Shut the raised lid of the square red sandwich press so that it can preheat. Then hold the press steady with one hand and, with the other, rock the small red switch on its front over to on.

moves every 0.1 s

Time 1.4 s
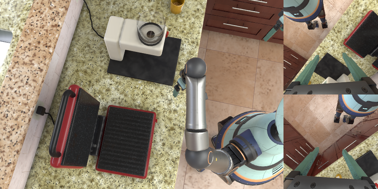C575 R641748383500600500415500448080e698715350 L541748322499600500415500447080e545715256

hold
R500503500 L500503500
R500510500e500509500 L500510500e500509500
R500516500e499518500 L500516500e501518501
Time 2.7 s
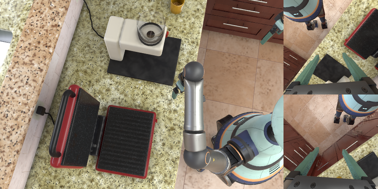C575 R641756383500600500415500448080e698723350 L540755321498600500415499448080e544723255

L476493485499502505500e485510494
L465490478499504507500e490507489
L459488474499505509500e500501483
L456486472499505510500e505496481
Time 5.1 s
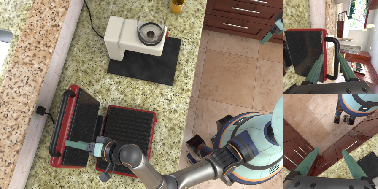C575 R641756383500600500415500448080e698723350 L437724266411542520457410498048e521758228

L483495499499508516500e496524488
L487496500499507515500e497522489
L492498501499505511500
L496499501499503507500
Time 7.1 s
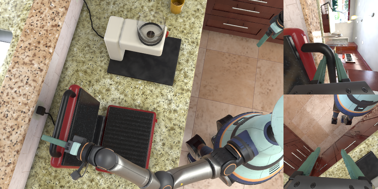C575 R635759379499600496412497452067e696724352 L414725271407520531480402503024e518762232

R467520476492508501500e486510518 L525496498501505499497
R462523472490510502487 L537495497502508498500
R460524471490511502500 L547497495502510496500
R460523471490511502486 L553500495502511495500
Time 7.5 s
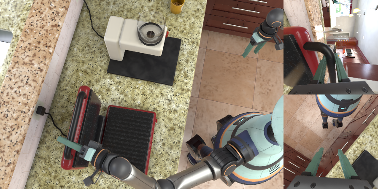C575 R619769368495598483406490467045e689727358 L431724269412522542477403504024e519767224

R459523470489511502500e478503504 L556504494502511494500
R459523471489511503486e478503503 L555509494502510492500
R459524471489512503500e478504503 L555513494502509491508
R459523471488512503484e478506504 L553517493501509490500
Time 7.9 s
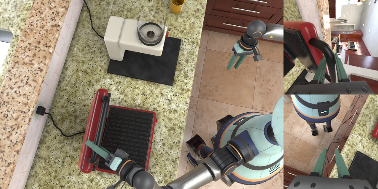C575 R601779355488594468403483485023e679728360 L455727267421530554468405505024e521775217

R459523471488512502500e477507504 L551521493501508490500
R458523471488513502482e476509505 L550525493501506488500
R459522471488513503500e478510505 L546529493500505485500
R460521472487513503500e479511504 L543530494500505483500
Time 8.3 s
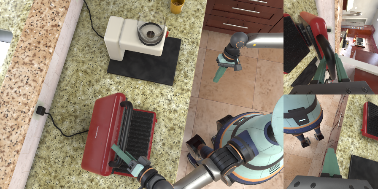C575 R583789343478586455403479508000e668732361 L477738264433542561452413508024e522782213

R460521473487514503500e479512504 L538529494499504481500
R462519474488514503500e480512504 L532526495499503481500
R471515480490511502500e485510503 L524520496499502485500e504500494
R480510486493507502500e494505501 L517515497499502489500e506499490
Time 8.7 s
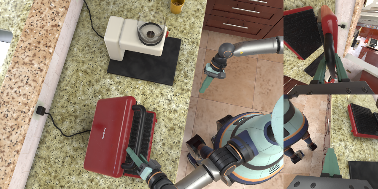C575 R569796333467577446406480528000e659737363 L489748262446556563435425511024e523785211

R484507489494506502500e492507503 L516514497499501489500e508498488
R484508489494506501500e496505502 L516513497499501489500e508498488
R480510487493508502500e490510503 L519518497499501488500e511501486
R474513482490511502500e486514504 L526527496499502484500e518504479
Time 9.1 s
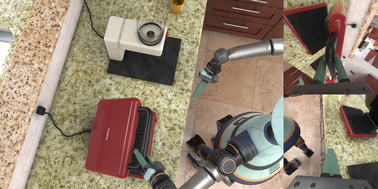C575 R560800327459571443411481540000e655740364 L497756261457565563423437512024e528785205

R470515478488513502500e483518504 L530536495498501483500e530507468
R469515479487514502500e484518503 L531542494498501486500e543508461
R471514481487514503500 L530546494498501489500e551509462
R472512482487514503500 L528549494498500490500
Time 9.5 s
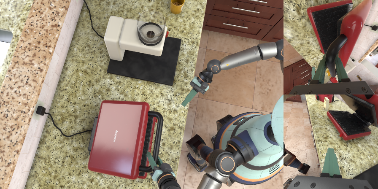C575 R547807319444558440422488561000e648748365 L510775259471573561413453515024e545789190

R474511482487514503500 L523550495498500492500
R476511484488513502500 L518551496498500494500
R479510486489512502500 L514548496497499495500
R482507489490511502500 L510543497497499496500e522524498
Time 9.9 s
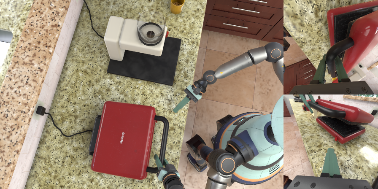C575 R538811313433547442433497574000e642758367 L517794257476577559409460515024e562799183

R486506490494507502500 L505533498e515521501
R489506491497503501500 L503524498498500499500e512513500
R493504494 L501517498
L500512499
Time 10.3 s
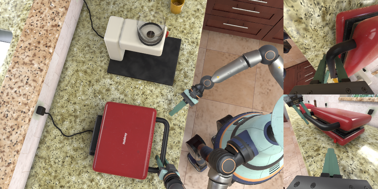C575 R533813309429542444438500579000e638763366 L519806257477579557409462515024e568806183

R500500500 L500507499499500500500
hold
hold
hold
R499500499 L499505502500500501509
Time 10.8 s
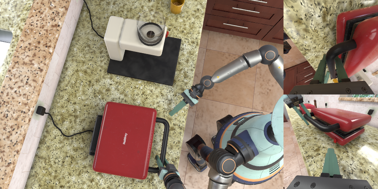C575 R533813309429542444438500579000e638763366 L519807257476579557409462515024e569806183

R498501498 L497508504500500504500
R496503497 L494512508500500506500
R495503497 L493514511500500508500
R493504495 L491514513500500509500
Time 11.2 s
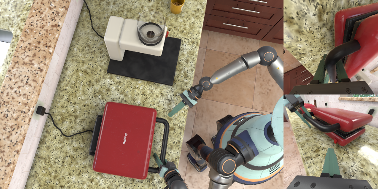C575 R531814308429542444438500579000e637764365 L516811260467575557413452514024e572810183

R491505493 L490514512500500509500
R489506491 L491512510500500507500
R488507491 L494509508500500505500
R501499501 L499500501501500501500
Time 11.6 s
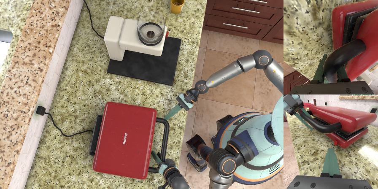C575 R527817304429542444438500578000e632766362 L514814262463573557416447514024e573811184

hold
R504497504
hold
hold
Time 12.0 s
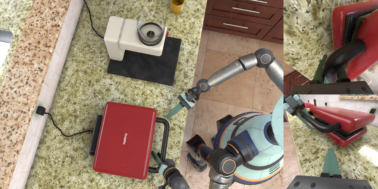C575 R529816306429542444438500579000e634765363 L514814262463573557416447513024e573812184

R496502497 L499501500
R491505493
R486508488
R484510487
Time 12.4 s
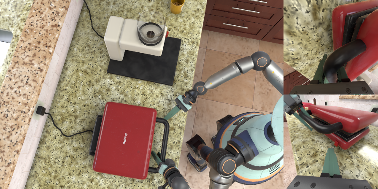C575 R525818302429542444438500578000e631767360 L514814262463573557416447513024e573812184

R486508490
R488505494
R490502498
R491501500
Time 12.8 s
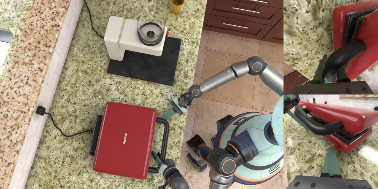C575 R520820300429542444438500579000e626770356 L514814262463573557416447513024e573812184

R492501502
R493500501
R494500501
hold
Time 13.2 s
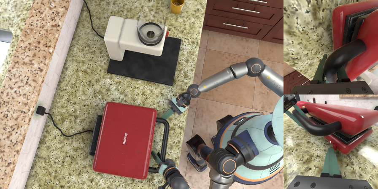C575 R519820300429542443438500578000e625771354 L514814262463573557416447513024e573812184

hold
R500500500 L499500500500500500510
R506499501 L500499499500500500506
R515494506 L501497497
R524488513500500500512 L501493495
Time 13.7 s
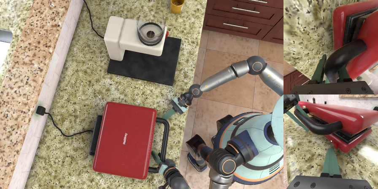C575 R522819301429542444438500579000e627770357 L514814262464574557416448514029e574811184

R530482521 L505487491
R532477525500500500540 L509482487e497505503
R532473527500499500540 L513476482499500498500e486508506
R531472526500499499540 L514471478499500495520e482500503
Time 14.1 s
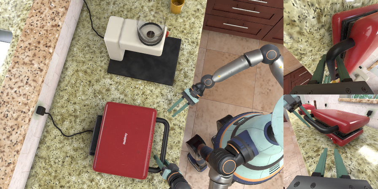C575 R535810311429542444438500579026e641761367 L518806256464574557416448514030e572813185

R526474522500500499540 L514468476499500493500e484486498
R521478517500500500540 L514466476499500492534
R514485511500499500536 L511466478498501492500
R508490507 L509466480498501493526e489468494
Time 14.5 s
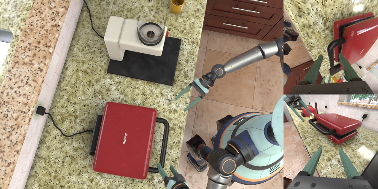C575 R544800319429542444438500578062e652753371 L523792246472578556411458515059e565805183

R504495503 L506470485499500495500e496471494
L505476488500500497512e502476495
L503483492e502484497
L501490495
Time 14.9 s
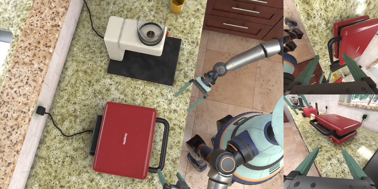C575 R545799320429542444438500578080e654752371 L526781240476580555409462515080e565794181

L500496498
hold
hold
L500500500
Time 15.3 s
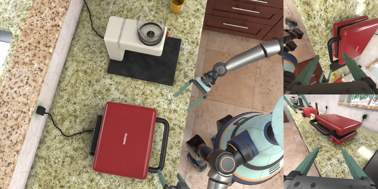C575 R545799320429542444438500578080e653752371 L526780240476580555409462515080e565794181

hold
hold
hold
hold
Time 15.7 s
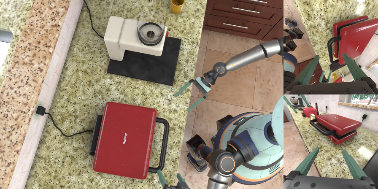C575 R545799320429542444438500578080e653752371 L526780240476580555409462515080e565794181

hold
hold
hold
hold
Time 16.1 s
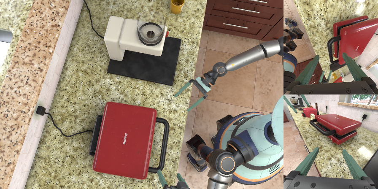C575 R545799320429542444438500578080e653752371 L526780240476580555409462515080e565794181

done
